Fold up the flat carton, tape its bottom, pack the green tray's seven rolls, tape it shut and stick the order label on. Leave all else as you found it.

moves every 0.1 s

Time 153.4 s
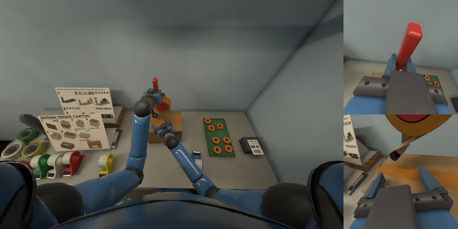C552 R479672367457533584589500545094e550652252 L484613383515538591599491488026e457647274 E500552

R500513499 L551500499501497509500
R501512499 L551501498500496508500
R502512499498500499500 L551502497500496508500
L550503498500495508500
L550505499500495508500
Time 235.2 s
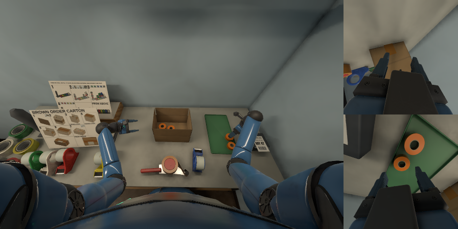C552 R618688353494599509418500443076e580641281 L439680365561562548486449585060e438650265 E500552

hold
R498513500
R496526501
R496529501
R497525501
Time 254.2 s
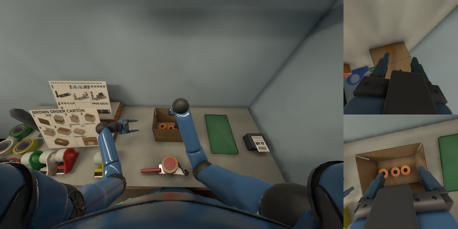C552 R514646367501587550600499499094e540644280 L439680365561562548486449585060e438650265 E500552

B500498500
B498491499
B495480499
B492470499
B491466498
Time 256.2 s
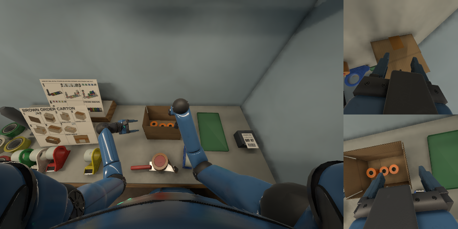C552 R514647367501587550600499499094e540643280 L439680365561562548486449585060e438649265 E500552

R501518500e500519501 L501517500e500520500
R499514501e500515501 L499514501e500515500
R498507500e500507500 Le500508500
L499501500
hold
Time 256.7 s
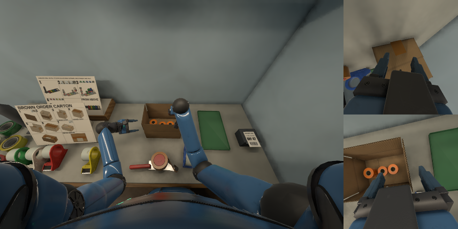C552 R514646367501587550600499499094e540644279 L439679365561562548486449585060e439650265 E500552

L501500499
hold
R500501500 L500499501499500500460
R500513500 L496490507495501496460
R499525500500501501500 L493479514490501492460
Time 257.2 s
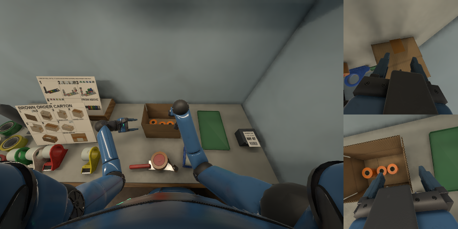C552 R514650367501587550600499499094e540644279 L438676367564562545484454587051e437649268 E500552

R499521500 L492474517487501490460
L495474517486502490460
L498476516487502490471
L502478514487502490500
L507480512487502490500
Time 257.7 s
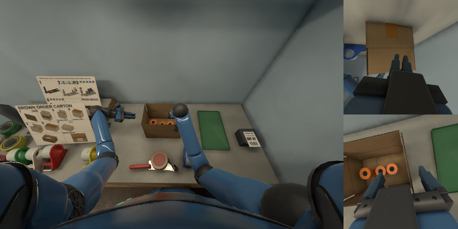C552 R513654367501587550600500498094e542646276 L437663376577558527481481596004e427639287 E500552

L513483510487501491500
L521489508488501492500
L527494507490501493500
R501500500 L519498504494501496500
L507499500
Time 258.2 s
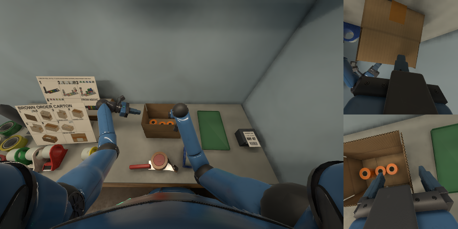C552 R514654367501587550600500498094e541645276 L446659379584552516482500598000e427633296 E500552

hold
hold
hold
hold
R491500500 L507500500500499500500
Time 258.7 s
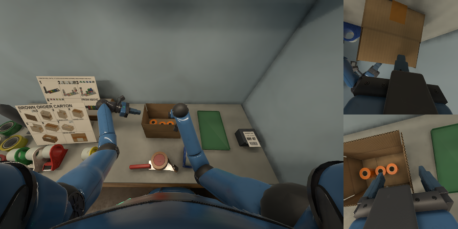C552 R513654367501587550600500498094e542646276 L447659379584552516481500598000e427633296 E500552

R481500500499500500500 L514500500
R477500500498499500500 L517501499500500501500
R479500500498499500500 L516501499500501501500
R487500500 L510500500500501501500
L504500500
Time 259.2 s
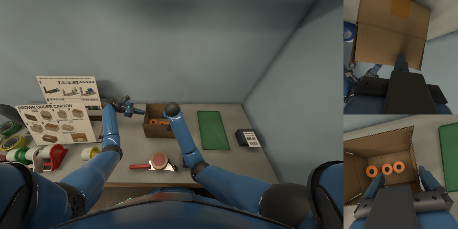C552 R504654367501588548600500498094e537643279 L454660379583553516482500598000e431635295 E500552

R499499500500500500500
L501500499
R498500500 L503500499
R489503500498500500500 L511504499499501502500
R479507501496500501500 L519508499499502504500
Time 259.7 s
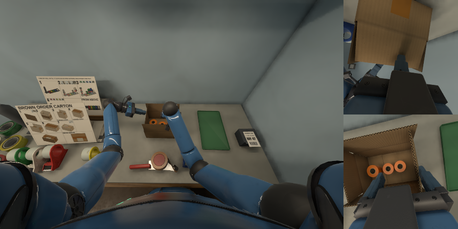C552 R501655367502589546600499498094e536643280 L456660379582555515482500598000e432635295 E500552

R475512501495500501500 L523513499499503506500
R475515501495499501500 L522516499499503507500
R478518501495499501500 L519518499499504507500
R480520501494500501500 L515520499498504507500
R484522501492500501500 L511520499498503506500
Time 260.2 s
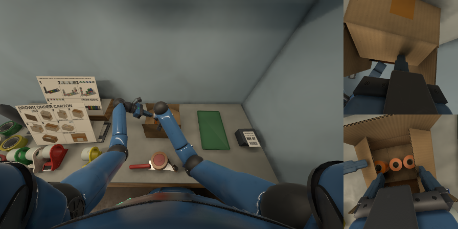C552 R489664367501593536600499498094e530639284 L466668379576565509488500599000e438636296 E500552

R487522501490500501500 L507518499499502505500
R490521501490500501500 L504512499499502504500
R493520501491499501500 L502507499499501502500
R495520501492499501500
R498518501493500501500
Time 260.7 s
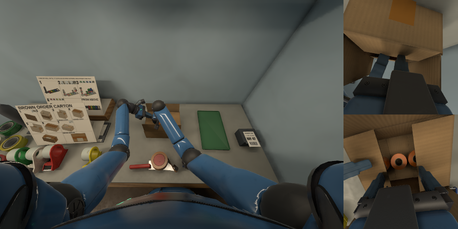C552 R485675368501598519600500499094e527634290 L468672379573568507490500600000e439636296 E500552

R499512500
hold
R500503500
hold
L498497501
L492484503
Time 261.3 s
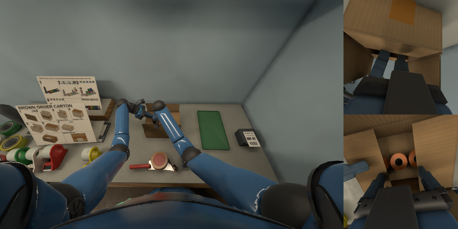C552 R485677368500599517600500499094e527633291 L467671379573568507490500600000e439636296 E500552

L485470505500500501500
L485463508
L490461511500499500500
L495462516500497498500
L499465519500496498500
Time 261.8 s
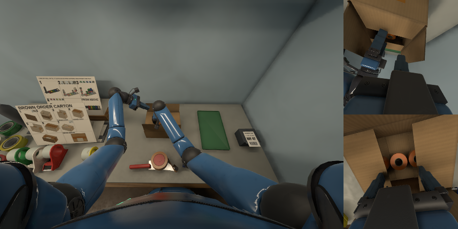C552 R485677368500599517600500499094e527633291 L462651385573568510487500599000e436630303 E500552

L501473523
L503482527500500500500
L504491531500502501500
L504499533500504502500
L506507527500505502500
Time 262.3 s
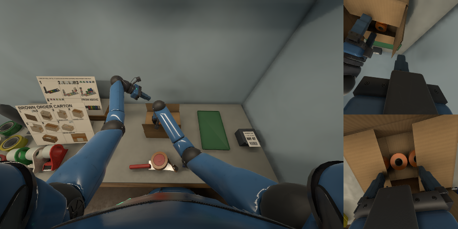C552 R485677368500599517600500499094e527633291 L464645401572569507490500600000e435614317 E500552

L507513518500505503500
L508519509500505503500
L509522503501505503500
L506515500
hold
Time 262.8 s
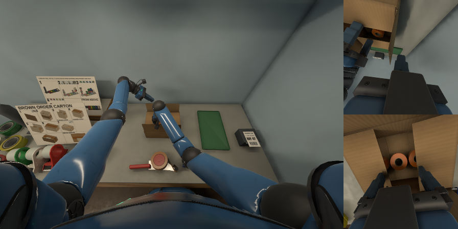C552 R485677368500599517600500499094e527633291 L468653404570571502498500600000e437603324 E500552

hold
hold
L498503489499500500500
L497505477499501501500
L498508473
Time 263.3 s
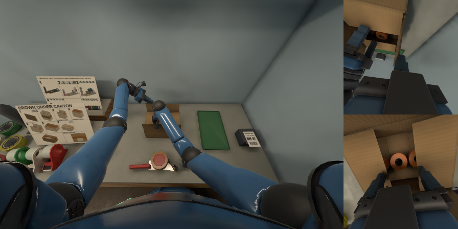C552 R485677368500599517600500499094e527633291 L467654398569572501499500600000e438611319 E500552

L499510475
L499517476
L499522477
L500526480
R499498500 L500527483
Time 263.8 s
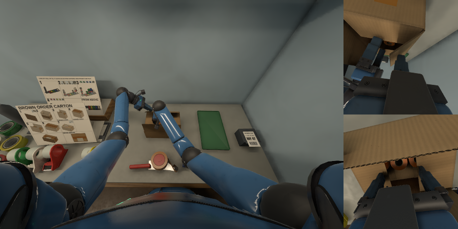C552 R485677368500598518600500499094e527633292 L467663387569572501499500600000e438625308 E500552

R498481500503497501500 L500527487
R496463499506494502500 L500525491
R495457497509492504500 L500524495
R494460495511491505500 L500521498
R495467492512490504500 L500514499
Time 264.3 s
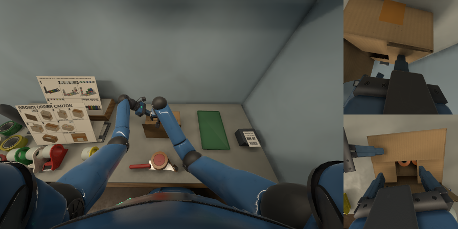C552 R482658366491594532599506512094e528636288 L467673383570572501499500600000e439630304 E500552

R495471489512489504500
R496475486513489504500
R496478483513489505500
R496482478512488505500
R496486474511488505500
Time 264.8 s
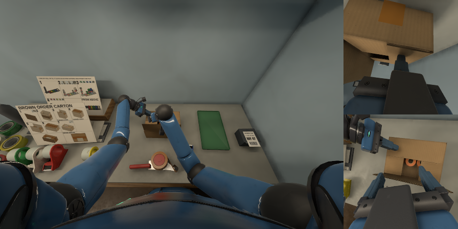C552 R480645355474583549593508535094e533643277 L466673383570572501499500600000e439630304 E500552

R495493472511488505500
R495499471511487504500
R494505471510487504500
R494510474510487504500
R495516478511487504500
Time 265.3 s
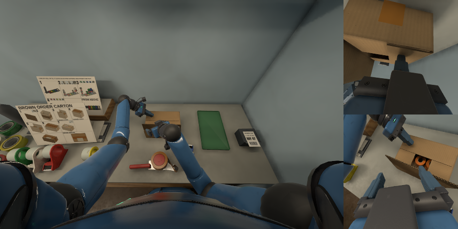C552 R477647340455569556581506559094e544651259 L466673383570572501499500600000e439630304 E500552

R496520481511488504500
R498526487510491503500
R499530493508493502500
R499520497505496502500
R500507500
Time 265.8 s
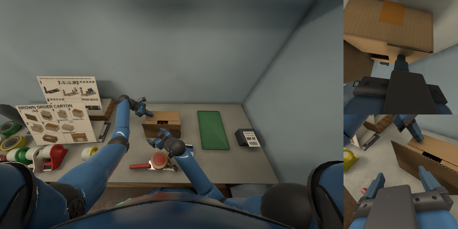C552 R476658334444558559572500569094e557653243 L466673383570572501499500600000e439630304 E500552

hold
hold
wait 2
R499500503
hold
R499501502
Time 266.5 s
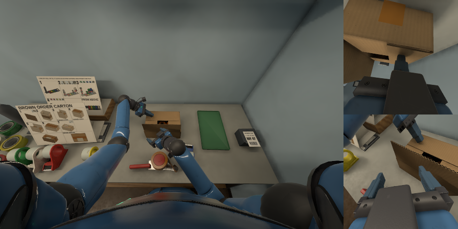C552 R476658335444558559572500569094e557653243 L466673383570572501499500600000e439630304 E500552

hold
hold
R499502515
R499505529501501501500
R499509533503504503500
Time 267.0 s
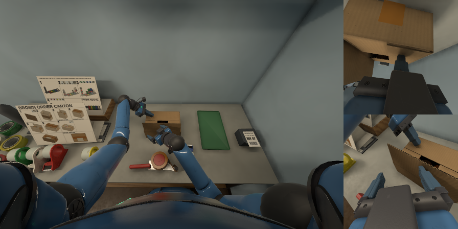C552 R476659343444557561573500568093e555653247 L466673383570572501499500600000e439630304 E500552

R498514530505506505500
R498521528506507506500
R499525527506507506500
R500527525505507505500
R502524524504507505500
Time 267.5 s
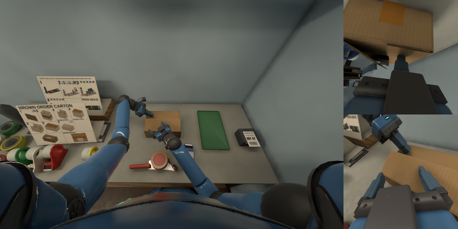C552 R475669357448542574581498558093e553653249 L466673383570572502499499600000e439630304 E500552

R503516527503506504500
R503509531501505503500
R502507531500505502500
R501507529500505501500 L498503498
R500510521500504501500 L490491492
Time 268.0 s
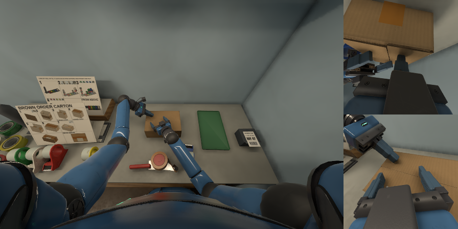C552 R476672372453536581587500550094e548652257 L466672382570572501499500600000e439630303 E500552

R500513512 L481479484500500501540
R501512504499501499500 L480478473501500501540
L484486463501500502540
L491496456502500502540
R501512499 L497504453503499502540
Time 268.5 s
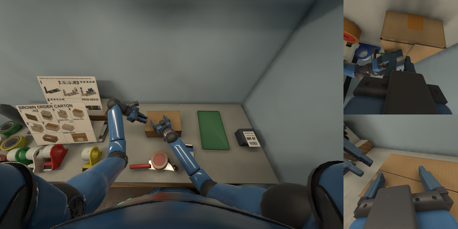C552 R476672375454534582587500549094e547651260 L458665364567574505498496600030e438640289 E500552

L502508451505497502532
L505509451506495502500
L506509451506493501500
L505509451506493501500
L504511451504494502500
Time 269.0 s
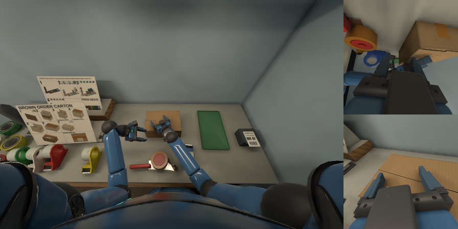C552 R476672375454534582587500549094e547651260 L460670336562575521487484598055e445652256 E500552

L503513451500496504500
L502514450496499505500
L500516450493501506500
L499518450491503507500
L499519453490504506500
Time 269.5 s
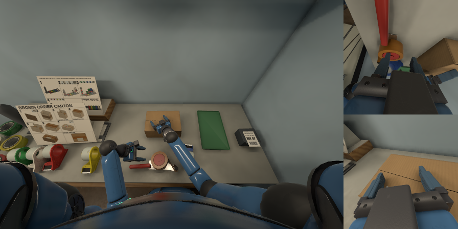C552 R476672375454534582587500549094e547651260 L460678308553583514488492599055e454652230 E500552

L499520461490504505500
L499519472492503504500
L499511486
L499504497498501501500
hold
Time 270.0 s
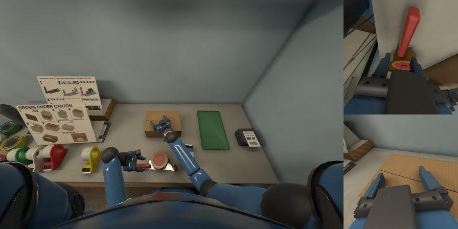C552 R476672375454534582587500549094e547651260 L460684297550587504492500600055e457650221 E500552

hold
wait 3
L500501503
hold
hold
hold
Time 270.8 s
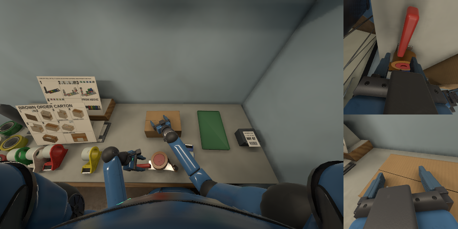C552 R476672375454534582587500549094e547651260 L460684297549587504492500600055e457650222 E500552

L503512502
L505523503
L504524502501501499500
L502521502
L501519501500500500500
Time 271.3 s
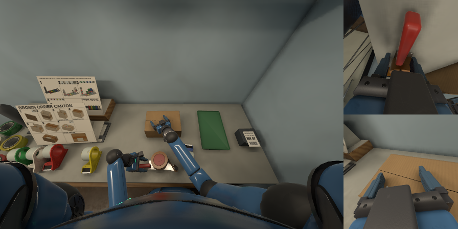C552 R476672375454534582587500549094e547651260 L462694298550586504493500600055e457649220 E500552

L500517501
L500510501
hold
hold
L499501502500500500460
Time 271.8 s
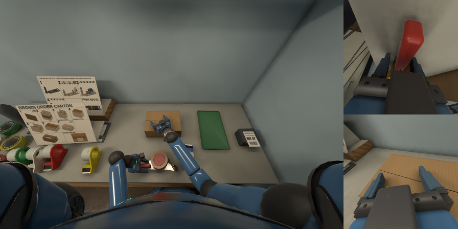C552 R476672375454534582587500549094e547651260 L462698298550586504493500600055e457649220 E500552

L499501502500500500460
L500500501500500500460
L500500501
L500500501500500500460
L500500502500500500461
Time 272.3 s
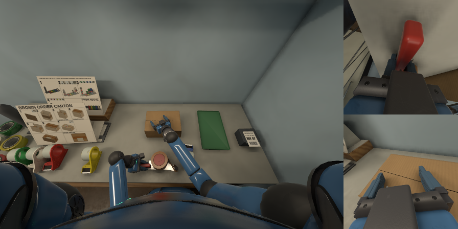C552 R476672375454534582587500549094e547651260 L462698298550586504493499600026e457649220 E500552

hold
hold
L500500503
L501494509504505503500
L502488515509511505500
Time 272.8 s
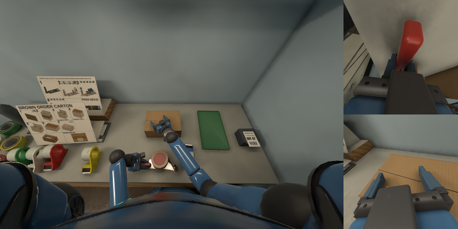C552 R476672375454534582587500549094e547651260 L462697300548588505498495600026e456650220 E500552

L504485517511513506500
L505483517512513505500
L505483516512513504500
L506484515512513503500
L507486514512513502500
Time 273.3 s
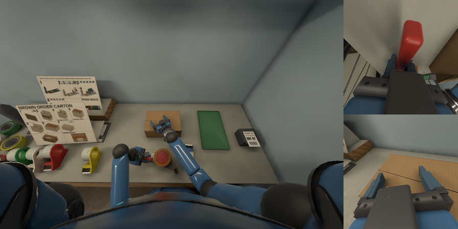C552 R476672375454534582587500549094e547651260 L465688308541590514525475594026e452650223 E500552

L508486512513513502500
L509486511513513501500
L509486509512513501500
L509487508512513500500
L509488507512514499500
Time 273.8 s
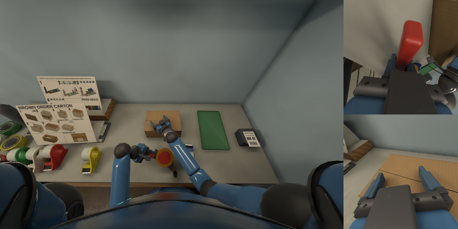C552 R476672375454534582587500549094e547651260 L470681313542587525548455576026e450650222 E500552

L509488506513514498500
L509488505513513498500
L509488504512513498500
L509489503512513497500
L508490501512513496500
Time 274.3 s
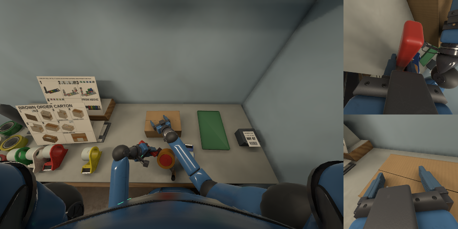C552 R476672375454534582587500549094e547651260 L475675314552579533563439548026e451649219 E500552

L507490501512513495500
L506491500511513495500
L506492499511513494500
L506492499511513494500
L505492499510512494500
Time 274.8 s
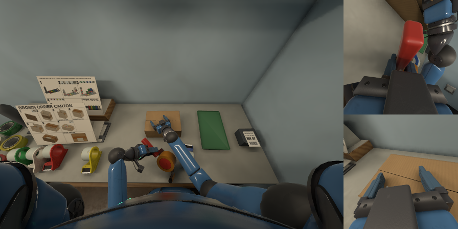C552 R476672375454534582587500549094e547651260 L479670314566566535566426516026e454649217 E500552

L502488499509511494500
L498482501508510495500
L492473507507507500500
L487466514507505505500
L484465521509504508500
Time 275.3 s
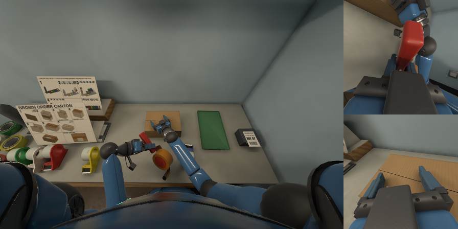C552 R476672375454534582587500549094e547651260 L475657317571562534568427493026e455651224 E500552

L483469526509503510500
L489481519506501506500
L496493507
L499499501
L500500500499500500500
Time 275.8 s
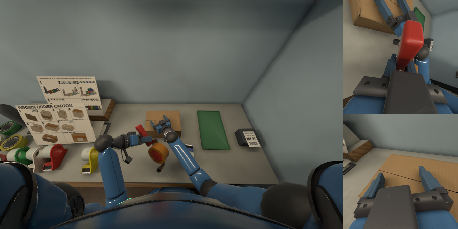C552 R476672375454534582587500549094e547651260 L471650322566565538573433486026e452652234 E500552

hold
L500499502499500498500
hold
hold
L492488515504501505500
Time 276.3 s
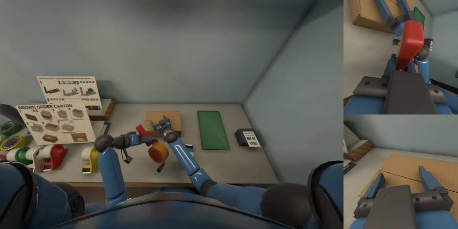C552 R476672375454534582587500549094e547651260 L471650323566565538574434485026e452652234 E500552

L485475529509502511500
L483469535511503513500
L484468536512502512500
L486466535512501511500
L488465533512501512500
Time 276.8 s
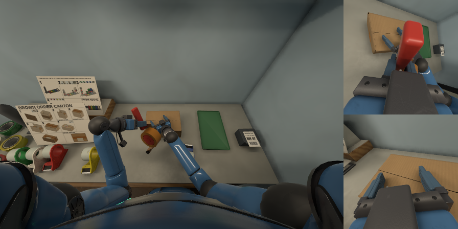C552 R476672375454534582587500549094e547651259 L462632341551569551586460470026e446652257 E500552

L492464534513500512500
L498464535513499512500
L507466537512498511500
L516470538512497511500
L526475538512496511500
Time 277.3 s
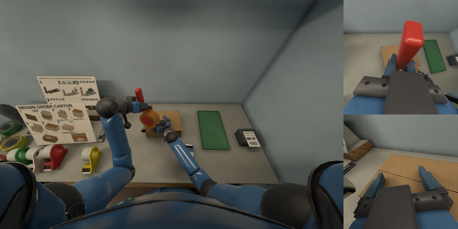C552 R476672375454534582587500549094e547651259 L466614361532565569594490466026e447646279 E500552

L534481535511496510500
L540486531510496509500
L544491527509495509500
L547495522507495508500
L549497518506494507500
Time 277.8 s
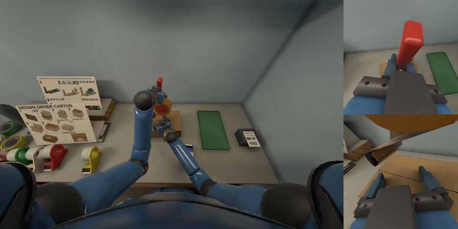C552 R476672375454534582587500549094e547651260 L486609375515556581596511474026e463642285 E500552

L549500516505494507500
L550503514503493506500
L550507512502492504500
L550509510502492503500
L549512509501492503500
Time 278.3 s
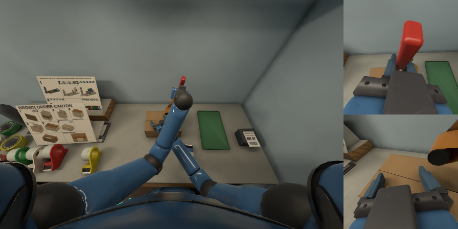C552 R476672375454534582587500549094e547651260 L516611382496551586597523491026e480636286 E500552

L549515509500492503500
L549517508500493503500
L548520506500494504500
L546523503500495506500
L544526501500497507500
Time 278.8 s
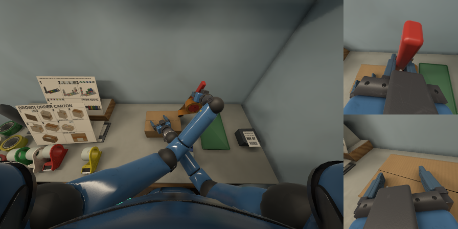C552 R476672375454534582587500549094e546651259 L542621385480549585595532503026e497626287 E500552

L540531498500499508500
L533537496500499508500
L521544496500500506500
L510545496500501505500
L502530498
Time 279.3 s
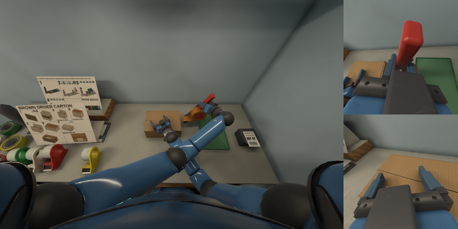C552 R476672375454533582587500549094e546651260 L555640383474545585590542505026e505619286 E500552

L499511499
hold
hold
hold
hold
L499505500501501507500
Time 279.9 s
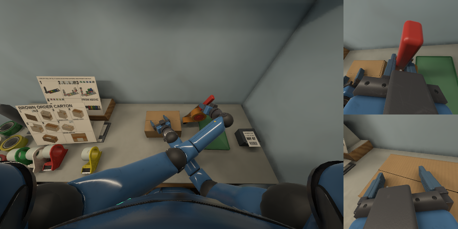C552 R476672375454534582587500549094e547651260 L555643383474545585590544504026e505620286 E500552

L497510499501501513500
L496511499500500512500
L496510500499500509500
L494511501499500509500
L492511501500500509500
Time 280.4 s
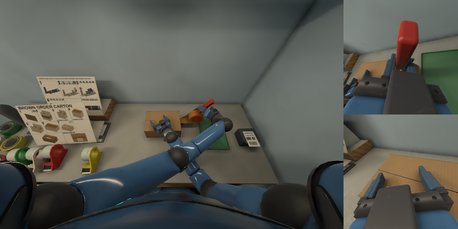C552 R476672375454533582587500549094e546651260 L554648382468540586582558503028e507618286 E500552

L492509501500499508500
L492508501
L494505501
hold
hold
